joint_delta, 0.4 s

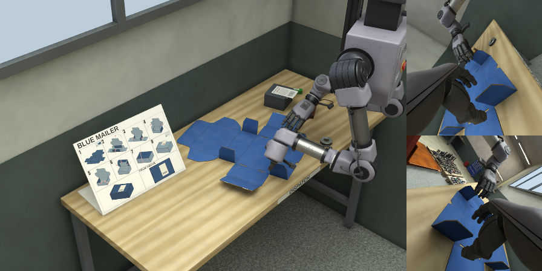R joints -23 2 123 51 -78 -90, 304 -128 84, 32 20 -93, 6 97 23, 68, tips 15 7 125, 24 90 125, 5 90 125, -15 91 122, -38 93 107. L joints -24 1 123 50 -78 -91, 303 126 83, 33 -20 -92, -6 97 -23, 65, tips 15 -8 125, 24 -86 125, 5 -91 125, -15 -90 121, -36 -86 110. Torso joints 595. Base. Camera -286 1792 1451, 39 -71 -58, -88 -48 -1

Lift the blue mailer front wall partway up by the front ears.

R481486511480523450469t500516500i498482500m500482500r502482500l503485502 L484483510476515455470t500485500i499515500m500518500r502518500l503516500 B500500500
